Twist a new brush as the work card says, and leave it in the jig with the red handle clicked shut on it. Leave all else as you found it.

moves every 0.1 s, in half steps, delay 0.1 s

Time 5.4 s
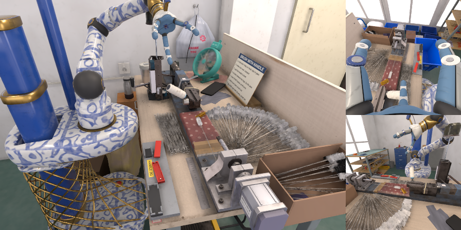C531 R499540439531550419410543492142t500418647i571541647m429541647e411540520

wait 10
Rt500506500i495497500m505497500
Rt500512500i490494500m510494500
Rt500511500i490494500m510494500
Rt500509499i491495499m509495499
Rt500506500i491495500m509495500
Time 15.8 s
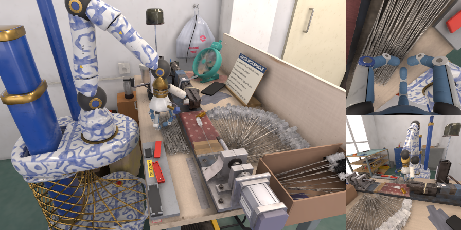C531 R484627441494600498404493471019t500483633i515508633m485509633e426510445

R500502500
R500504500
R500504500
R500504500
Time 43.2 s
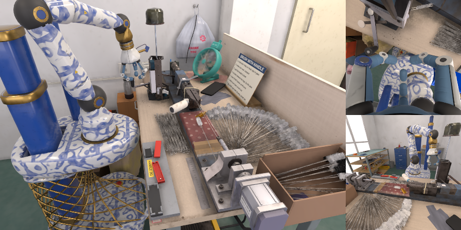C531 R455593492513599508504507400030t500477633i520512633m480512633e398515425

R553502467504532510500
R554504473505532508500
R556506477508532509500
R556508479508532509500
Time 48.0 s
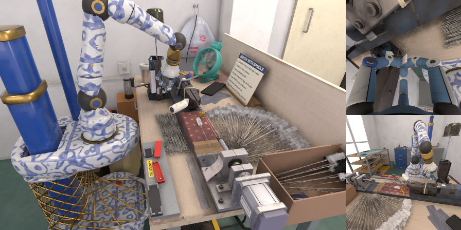C531 R490606497477594526424500435002t500488632i506504632m493505631e435512455

R549450432503526501500
R557460425503526501500
R562470421501526502500
R563476420502526503500i496495496m501496499
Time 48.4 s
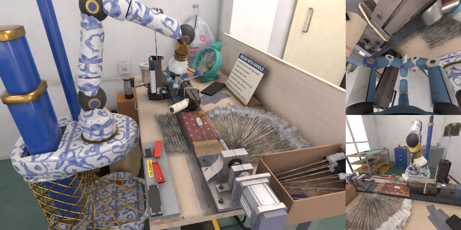C531 R499597483482593531414500449002t500488632i506504632m493505631e434512451

R561480420504526502500
R556490416503522501500
R549502413503518501500
R543518410500516500500
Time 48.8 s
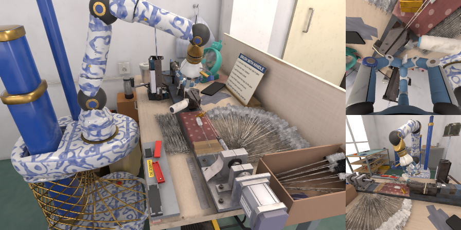C531 R514593463487592536405500468002t500488632i506504632m493505631e443514450

R535528409499512498500
R530532408499510498500e549520491
R529532411500510500500
R524528429
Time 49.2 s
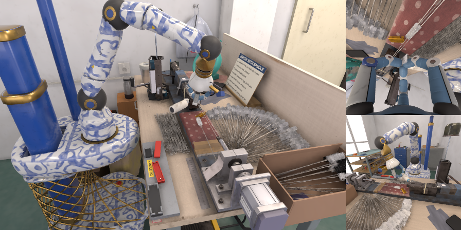C531 R522599443490592538403500477002t500488632i506504632m493505631e453518448

R515520448499504498500
R507510474
R503502493
hold
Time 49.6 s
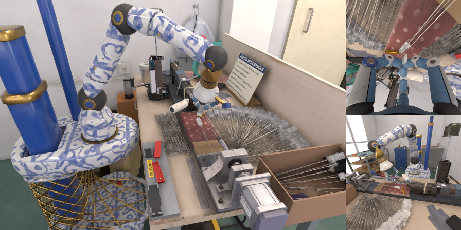C531 R525603433492592538402500479002t500488632i506504632m493505631e461522445

Rt500506496i497494496m500496499
R500498500
hold
hold
hold
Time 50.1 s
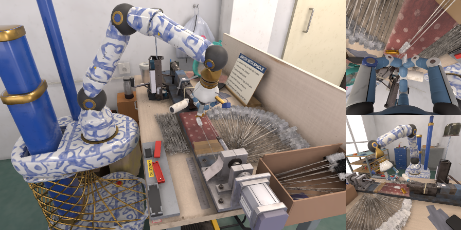C531 R525602434492592538402500479002t500488632i507504632m493505631e460522445

R503506505
R505510508500502500500
R505512508
R501512509
R498510515
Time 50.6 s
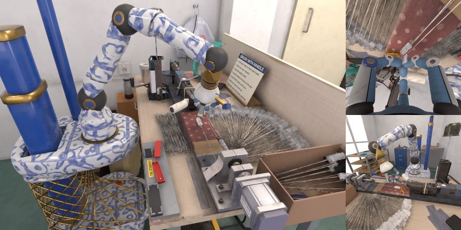C531 R526604435492592538402500480002t500488632i507504632m493505631e461522446

R495506522
R492502533
R491498546
R490498551
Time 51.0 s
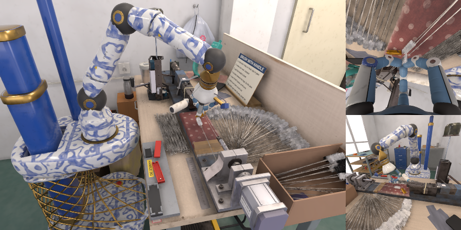C531 R525606440492592538402500480002t500488632i507504632m493505631e460521447

R491500553
R490500549
R492500540
R495498522
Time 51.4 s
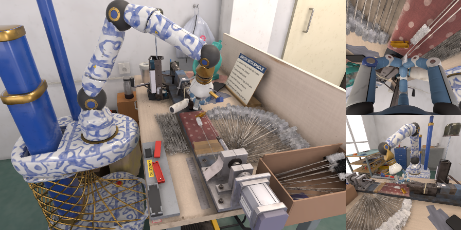C531 R523606451492592538402500480002t500488632i507504632m493504631e455519450

hold
R500500500
hold
hold
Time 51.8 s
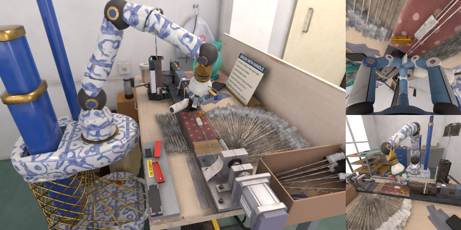C531 R522606454492592538402500480002t500488632i507504632m493504631e454518451

Rt500505497i498496497m500497499
Rt500502499i499499499m500499500
Rt500499500i501500500m499500500
Rt500498500i501500500m499501500
Rt500498500i502501500m498501500
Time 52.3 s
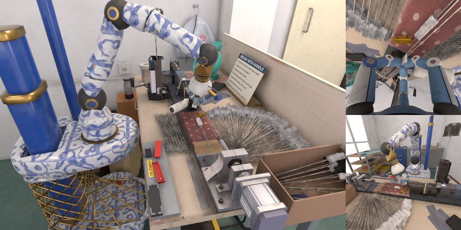C531 R522606454492592538402500480004t500487633i507505633m493505632e454518451

Rt500498500i502501500m497501500
Rt500495499i507504499m494503500
Rt500490500i512506500m490506501
Rt500486500i515508500m486508501
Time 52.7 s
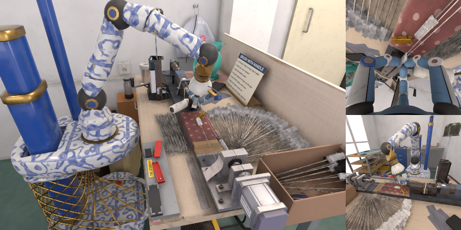C531 R522606454492592538402500480010t500484633i510506633m489506631e454518451

Rt500485504i516509503m484509504
Rt500490503m488507503
hold
Rt500498500
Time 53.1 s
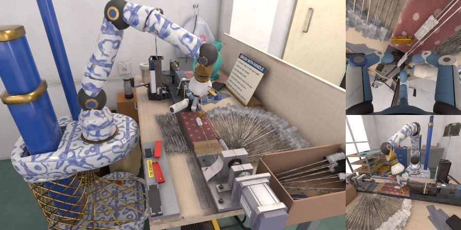C531 R522606454492592538402500480046t500468635i527515634m473515635e454518451

hold
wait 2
R500496500
R500480496
R497466488
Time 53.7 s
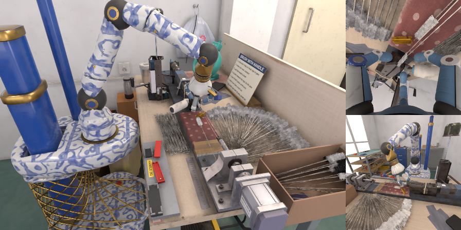C531 R522606454492592538402500480052t500466635i529517635m471517635e454518451

R489466471498504497500
R480474453497508492500
R468482433497510488500
R457486416498514485500
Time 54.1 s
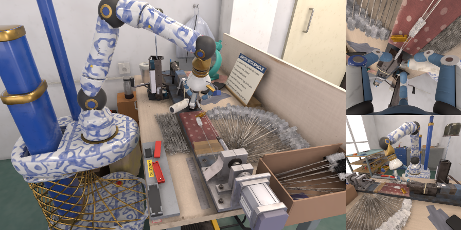C531 R520599448496593537401503483052t500466635i529517635m471517635e449516449

R451490410497516483500
R449494411497516483500
R444500415498516485500
R439506418499516487500
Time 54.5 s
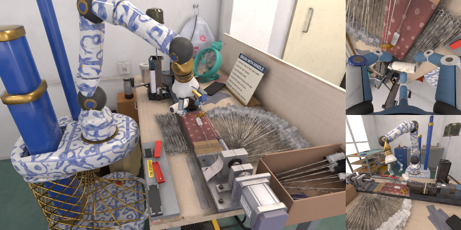C531 R510597429513593535401516494052t500466635i529517635m471517635e434512443

R433514424499514487500
R431522428500514488500
R428524430503514489500
R428526430503514489500
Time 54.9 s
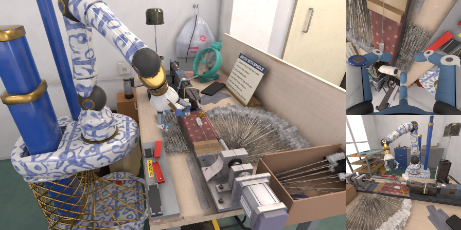C531 R496600412527590534404527506052t500466635i529517635m471517635e423510439

R428526430502514492500
R426528431502514492500
R428532434503514489500
R431538442504514488500
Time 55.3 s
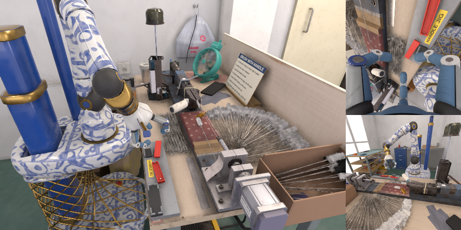C531 R480606396538586533408534517052t500466635i529517635m471517635e422510437

R434550451505512485500
R439564463507512481500
R443578477511512479500
R448586488511510479500
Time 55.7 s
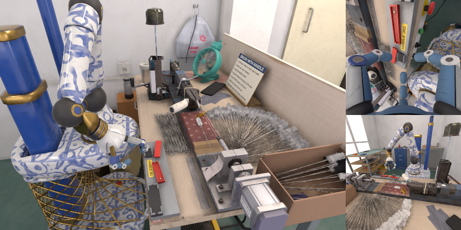C531 R466616386553579533415545529052t500466635i529517635m471517635e438514427

R457592496511510479500
R469596500511508479500
R489596505510506482500
R504592510508506486500
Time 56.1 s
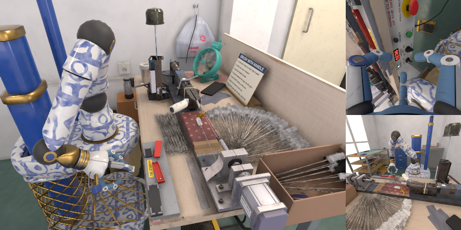C531 R457636384568565535427555540052t500466635i529517635m471517635e449531399

R511578510505504490500
R509558506505502492500
R505532504
hold
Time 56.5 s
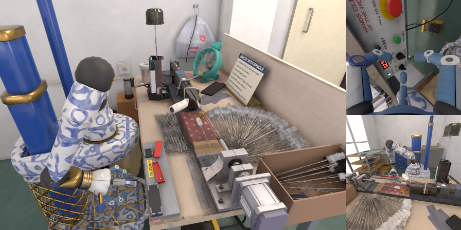C531 R459653386575556536433559545052t500466635i529517635m471517635e450548382

R500500500498502501500
R500498500
hold
hold
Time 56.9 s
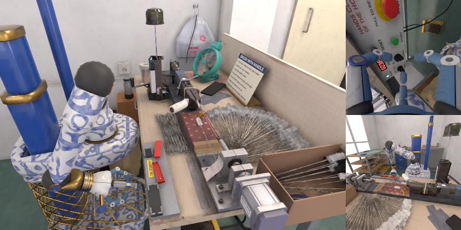C531 R459654386575556535434560545052t500466635i529517635m471517635e450549382

hold
R507514500494496499500
R517530501489492497500
R525542503483488496500
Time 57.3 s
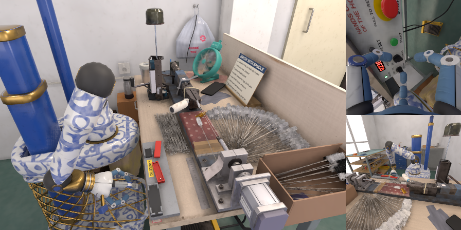C531 R460656386574557535433561542052t500466635i529517635m471517635e450550381

R527548505481486496500
R524540504483490496500
R521526503490494499500
R521512503494496499500
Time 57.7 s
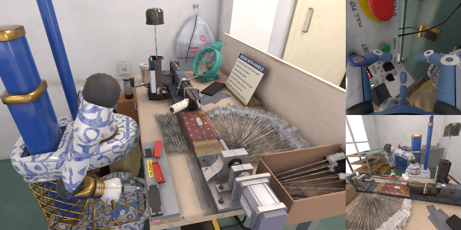C531 R466666387573558535432568529052t500466635i529517635m471517635e453556379

R521504503
R519500504498500501500
R519498504
hold
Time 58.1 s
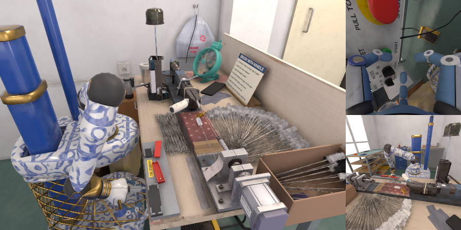C531 R470667388573559535432568526052t500466635i529517635m471517635e456556380

Rt500499500
R493500500
R482502497
R471500495t500498501
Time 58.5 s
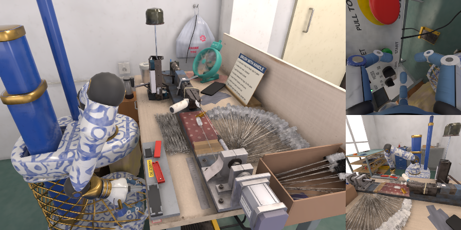C531 R469667388573559535432568526051t500467634i529517635m471517635e456556381

R464500492e488510489
R475500494
hold
hold
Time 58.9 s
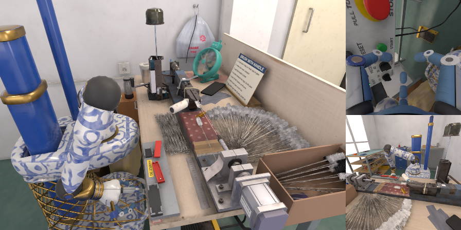C531 R464667387573559535432568526052t500465635i529517635m471517635e454558379

Rt500501500
hold
hold
hold
